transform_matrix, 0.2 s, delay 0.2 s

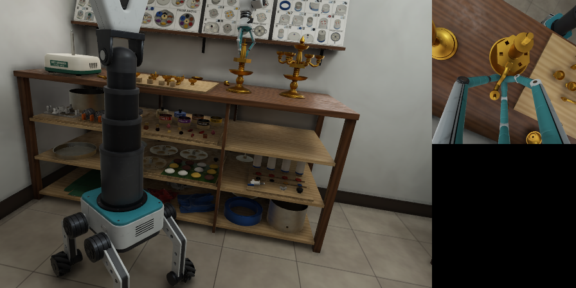R 55 -817 997, -18 20 -96, 87 48 -7, 5, tips 0 -17 199, 4 2 199, -3 3 199. Base. Camera -877 544 1016, 58 -75 -33, -76 -64 10
matrix: -0.449 0.874 -0.185 0.055 0.853 0.481 0.203 -0.817 0.266 -0.066 -0.962 0.997; gripper: 0.005; thumb: 0.000 -0.017 0.199; index: 0.004 0.002 0.199; middle: -0.003 0.003 0.199
base: 0.000 0.000 0.000

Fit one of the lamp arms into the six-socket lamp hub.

matrix: -0.470 0.876 -0.105 0.053 0.852 0.482 0.203 -0.817 0.228 0.006 -0.974 0.997; gripper: 0.017; thumb: 0.000 0.002 0.193; index: -0.019 -0.011 0.187; middle: 0.018 -0.011 0.187
